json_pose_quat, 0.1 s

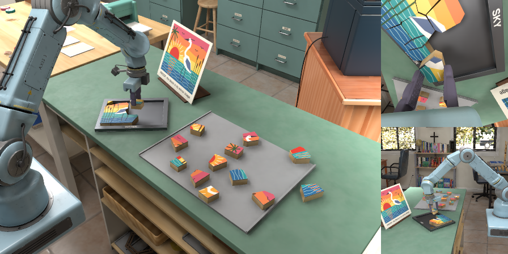R 577 122 83, -10 -5 -99, 86 49 -11, 37. Base. Camera -91 -781 754, 58 56 -59, 69 -73 -1
{"arm": {"position": [0.577, 0.122, 0.083], "rotation": [0.029, -0.500, -0.864, 0.049], "gripper": 0.037}, "base": [0.000, 0.000, 0.000]}

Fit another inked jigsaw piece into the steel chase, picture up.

{"arm": {"position": [0.575, 0.139, 0.076], "rotation": [0.027, -0.449, -0.891, 0.055], "gripper": 0.027}}
